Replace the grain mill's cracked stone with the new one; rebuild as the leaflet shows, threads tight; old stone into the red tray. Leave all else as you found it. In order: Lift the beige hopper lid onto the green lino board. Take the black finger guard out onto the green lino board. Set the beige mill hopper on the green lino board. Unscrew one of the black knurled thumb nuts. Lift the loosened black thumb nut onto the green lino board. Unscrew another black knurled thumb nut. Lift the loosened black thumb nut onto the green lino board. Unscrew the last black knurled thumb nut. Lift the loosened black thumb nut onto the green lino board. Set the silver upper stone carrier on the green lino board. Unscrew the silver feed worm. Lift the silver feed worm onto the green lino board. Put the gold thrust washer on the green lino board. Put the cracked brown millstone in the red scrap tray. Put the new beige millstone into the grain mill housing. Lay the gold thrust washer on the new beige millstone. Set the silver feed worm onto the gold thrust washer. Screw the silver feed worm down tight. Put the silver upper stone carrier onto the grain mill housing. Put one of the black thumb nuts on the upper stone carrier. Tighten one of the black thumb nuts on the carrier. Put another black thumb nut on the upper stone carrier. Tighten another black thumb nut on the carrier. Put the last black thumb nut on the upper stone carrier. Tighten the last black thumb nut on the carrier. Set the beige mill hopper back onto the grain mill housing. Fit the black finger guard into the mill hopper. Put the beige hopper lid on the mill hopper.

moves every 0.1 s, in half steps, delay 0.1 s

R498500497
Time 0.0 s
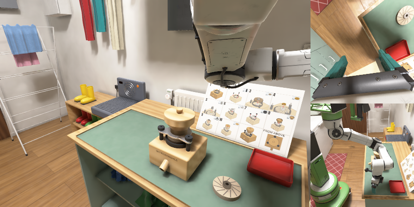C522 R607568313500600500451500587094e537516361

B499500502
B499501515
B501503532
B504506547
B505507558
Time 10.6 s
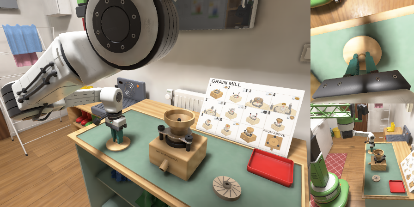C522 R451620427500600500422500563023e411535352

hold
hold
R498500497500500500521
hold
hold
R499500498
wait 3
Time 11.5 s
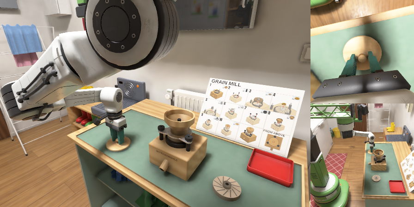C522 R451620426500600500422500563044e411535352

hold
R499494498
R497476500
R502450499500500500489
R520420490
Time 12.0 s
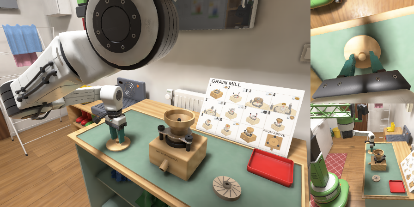C522 R451615426500600500422500563044e410533352

R543400480
R566396468e509466548
R584400462e517470560
R595406456e526474571
R601410454e536478581
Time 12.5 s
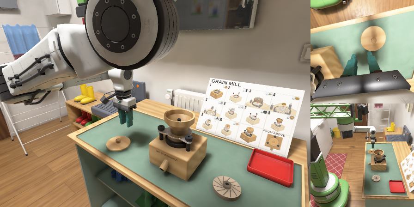C522 R469589419500600500422499563033e407523356

R604416452e547484590
R607422452e559488598
R610428450e571490607
R613430450e587488615
R616438448e597472620
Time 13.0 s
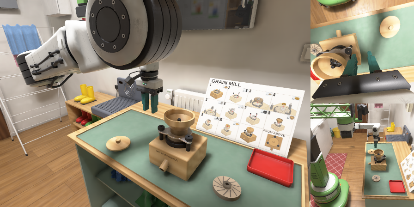C522 R498568406500600500422499562033e417517374

R613452447e605458616
R595482456e602476596
R570508467
R538522481
R512522493
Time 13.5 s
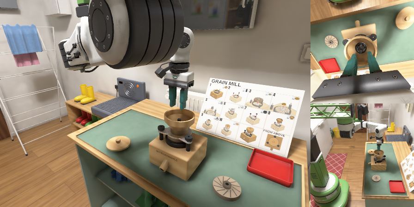C522 R519564396499600500422500563033e434512391

R499516498
R497508500
hold
R499500498
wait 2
R499520498
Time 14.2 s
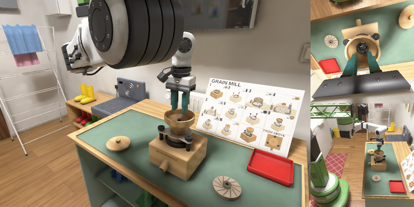C522 R520566396500600500422500563033e434513390

R499540498500498500500
R499550498
R499546498
R498532497
R498516497502500499475
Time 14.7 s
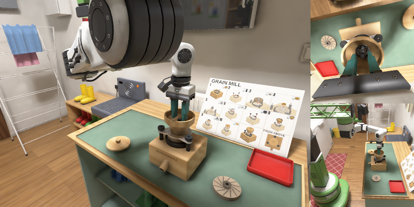C522 R520577397500600500421500562033e434520388

R499504498
hold
hold
hold
hold
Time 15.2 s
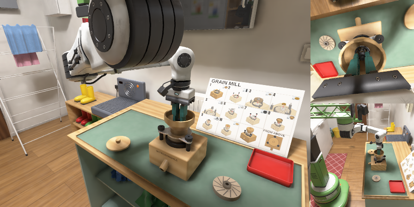C522 R519578397500600500421500562013e433520388

hold
hold
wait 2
R499482498
R499462498
R499444498e526474528
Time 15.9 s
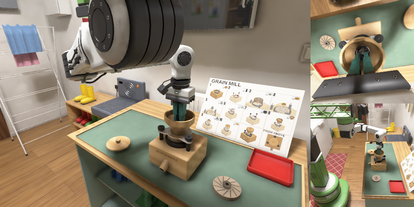C522 R519574397500600500421500562012e433518388

R498434497e530466530
R498428497
R500430503
R505450534
R510478570
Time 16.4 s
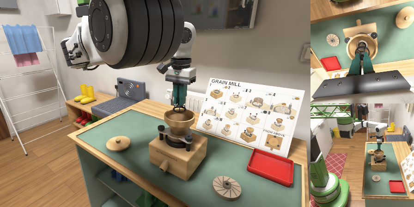C522 R520557399500600500421500562012e434508392

R514514599
R516542611e557518532
R515568609e564530532
R512584603e570540530
R512600589502500499500e572552526
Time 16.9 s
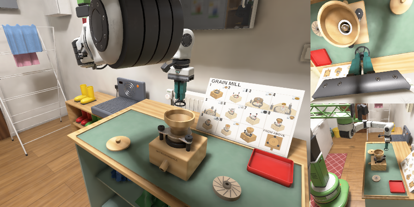C522 R524569427500600499421501562012e442512396

R508612574e577560522
R506622558e575564516
R505626544e577566512
R502628526e575570506
R500624513e571568502
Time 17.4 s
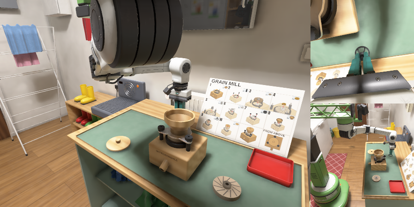C522 R527600442500600499421501562012e452526397

R500602503
R498576497
R499548496
R499528496
hold
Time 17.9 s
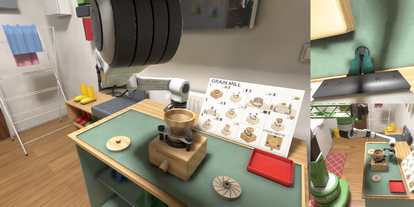C522 R527618443500600500421500562012e457534394

R498502497
hold
hold
R499500498500500500520
hold
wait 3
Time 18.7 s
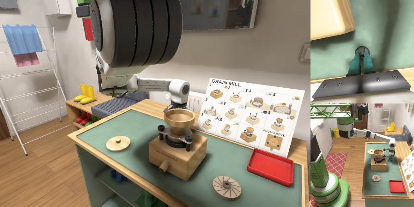C522 R527618443500600500421501562023e457535394

hold
hold
hold
R499488496
R499466496
R496438495500500500493
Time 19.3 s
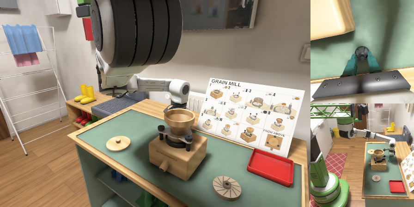C522 R527617442500600500421500562032e456533395

R496410491e514462522
R489394478e503454520
R482388466e494456515
R477390452e486462508
R473394440e484462505
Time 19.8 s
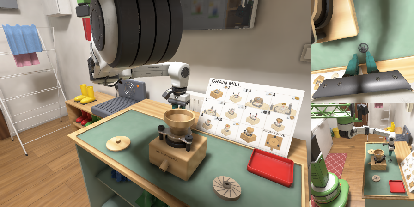C522 R524592437500600500422500562025e445521395

R468402431
R465408424
R462416419
R460422413e478474491
R461440414e480482490
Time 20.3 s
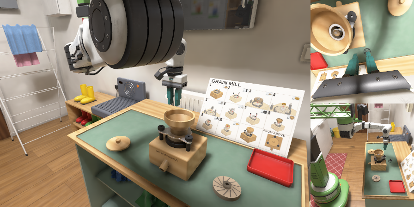C522 R515567419500600500421500562025e431511389

R464464422e486494491
R474490445
R485510474
R497518492
R499514498
